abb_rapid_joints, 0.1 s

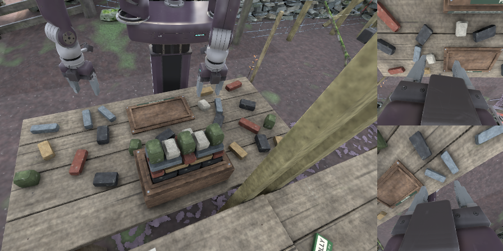R joints 48 25 37 112 -2 6 -30, 251 -405 981, 0 0 -100, -29 -96 0, 68. L joints -23 30 23 114 1 14 19, 355 65 1007, -1 0 -100, -4 -100 0, 68. Torso joints 857. Base. Camera 878 -183 1513, -58 20 -79, 23 97 8
T_ROB_R: MoveAbsJ [48.4,24.6,36.6,112.4,-1.7,6.1,-29.8], vmax, fine, tool0;
T_ROB_R: g_MoveTo 68.0;
T_ROB_L: MoveAbsJ [-22.5,29.7,23.3,114.0,0.9,13.8,19.1], vmax, fine, tool0;
T_ROB_L: g_MoveTo 68.0;
Set_torso [857.1];
Set_base [0.0,0.0,0.0];

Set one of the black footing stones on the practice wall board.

T_ROB_R: MoveAbsJ [37.9,28.9,34.8,115.2,-1.7,0.9,-12.8], vmax, fine, tool0;
T_ROB_L: MoveAbsJ [-15.0,34.5,23.5,109.7,-1.2,12.8,12.6], vmax, fine, tool0;
